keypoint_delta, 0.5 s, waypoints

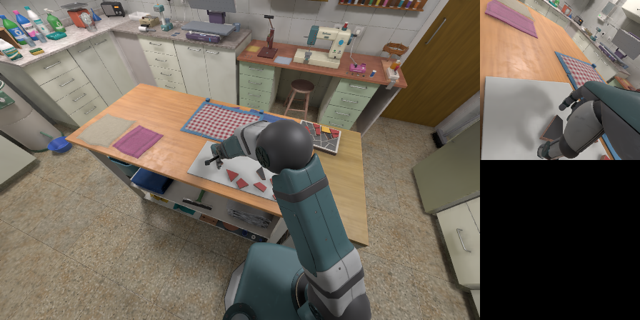R -119 692 516, -10 99 -2, -37 -2 93, 46, tips 15 5 125, 15 88 125, 6 43 74. Base. Head 19 53. Camera 733, 0 80 60, 100 0 0

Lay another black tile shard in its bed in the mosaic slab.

R527507504431488492466489510t500499500i500500500m500500501 B500500500
